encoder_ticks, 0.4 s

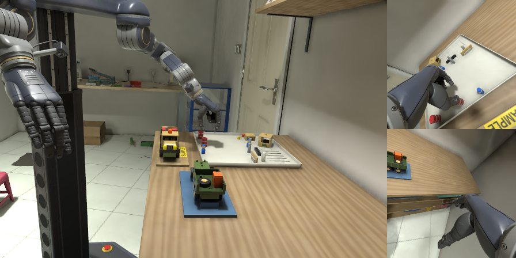R joints 80 40 -65 128 41 -98 16, 399 -287 203, 0 0 -100, 100 0 0, 96, tips 15 -12 123, 21 106 124, 4 106 125, -13 107 122, -28 104 102. L joints 107 74 -122 127 20 -64 79, 330 384 90, 0 0 -100, -81 -59 -1, 18, tips 15 -24 124, 16 -69 126, 7 -44 74, -10 -40 66, -21 -39 60. Torso joints 630. Base. Camera 928 -538 387, -57 78 -27, 80 60 6
2953,2508,1304,3506,2509,933,2236,96,15,-12,123,21,106,124,4,106,125,-13,107,122,-28,104,102,3264,2895,659,3492,2271,1325,2946,18,15,-24,124,16,-69,126,7,-44,74,-10,-40,66,-21,-39,60,630,0,0,2048

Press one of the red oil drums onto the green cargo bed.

2954,2506,1302,3505,2507,934,2234,96,15,-12,123,21,106,124,4,106,125,-13,107,122,-28,104,102,3259,2942,555,3476,2195,1343,3111,18,15,-24,125,15,-69,126,7,-44,74,-10,-40,66,-21,-39,60,631,0,0,2048
